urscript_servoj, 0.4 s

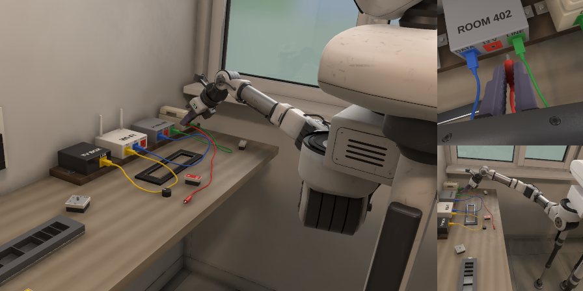R joints 71 87 -72 62 -93 63 -13, 879 -423 96, 67 1 -74, 2 -100 0, 11. Torso joints 513. Base. Camera 78 659 519, 49 -80 -35, -83 -55 8
servoj([1.2342, 1.5111, -1.2627, 1.0872, -1.6219, 1.0966, -0.2203])
rq_move(230)
set_torso([0.513])
set_base([0.000, 0.000, 0.0000])

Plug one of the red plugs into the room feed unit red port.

servoj([1.1854, 1.4429, -1.2749, 1.0441, -1.6082, 1.0480, -0.3264])
rq_move(255)
set_base([0.000, 0.000, 0.0001])
